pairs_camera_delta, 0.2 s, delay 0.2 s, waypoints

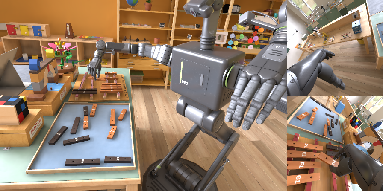R -324 -123 1282, -6 90 43, -31 40 -86, 10, tips 15 28 125, 16 63 125, 6 43 67, -10 41 60, -21 41 55. L 214 29 389, -7 90 44, 76 -24 60, 96, tips 15 12 123, 21 -106 124, 4 -106 125, -13 -107 122, -28 -104 102. Base. Camera 586, 7 -90 -44

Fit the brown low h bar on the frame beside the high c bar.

R: position x=+48 y=-32 z=+77 rotation rx=+1.6 ry=-16.0 rz=-7.7 grip=-10 thumb thumb_x=+1 thumb_y=+6 thumb_z=-2 index index_x=+1 index_y=-5 index_z=-1 middle middle_x=+0 middle_y=+0 middle_z=+0 ring ring_x=+0 ring_y=+0 ring_z=+0 little little_x=+0 little_y=+0 little_z=+0 | L: position x=+0 y=+0 z=+0 | base forward=-1 left=+0 turn_left=+0.0
